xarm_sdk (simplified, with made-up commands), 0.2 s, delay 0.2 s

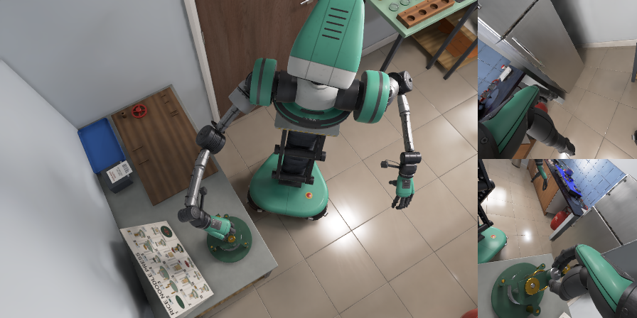R 542 -276 291, 0 -1 -100, 7 100 -1, 22, tips 15 29 123, 24 66 125, 6 66 124, -10 40 63, -21 39 58. L 226 441 121, -1 -1 -100, -98 -18 2, 96, tips 15 12 123, 21 -101 126, 4 -106 126, -13 -107 122, -28 -104 102. Base. Camera 767 -99 1609, -37 -12 -92, -19 98 -5
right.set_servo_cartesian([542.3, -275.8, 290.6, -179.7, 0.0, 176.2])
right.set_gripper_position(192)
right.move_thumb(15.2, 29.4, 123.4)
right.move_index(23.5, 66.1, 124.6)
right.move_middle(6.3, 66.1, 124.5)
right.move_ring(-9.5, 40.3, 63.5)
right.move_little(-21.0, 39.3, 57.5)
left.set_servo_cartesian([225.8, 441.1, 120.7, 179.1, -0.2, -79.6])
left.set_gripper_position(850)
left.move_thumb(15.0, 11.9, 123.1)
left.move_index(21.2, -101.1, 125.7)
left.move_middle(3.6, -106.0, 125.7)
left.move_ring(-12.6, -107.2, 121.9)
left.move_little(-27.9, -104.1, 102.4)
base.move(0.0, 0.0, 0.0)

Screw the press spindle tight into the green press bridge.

right.set_servo_cartesian([541.9, -275.8, 290.3, -179.9, 0.1, 126.9])
right.set_gripper_position(59)
right.move_thumb(16.2, 40.9, 119.9)
right.move_index(22.8, 60.9, 123.1)
right.move_middle(6.2, 60.0, 122.7)
right.move_ring(-9.4, 40.2, 58.9)
right.move_little(-20.6, 39.3, 54.1)
left.move_thumb(15.0, 12.0, 123.5)
left.move_index(21.3, -104.9, 124.7)
left.move_middle(3.7, -106.2, 125.7)
left.move_little(-27.8, -104.4, 102.5)
base.move(0.1, 0.2, 0.0)
